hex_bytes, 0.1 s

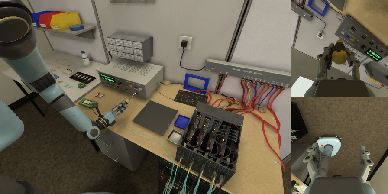R -120 462 -363, -5 100 3, -51 0 -86, 104. L -171 557 591, 55 1 83, -71 53 46, 31. Camera 1419, -4 65 76, 100 6 0

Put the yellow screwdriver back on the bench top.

8008008008008008000007D29567D48398608FEFFF
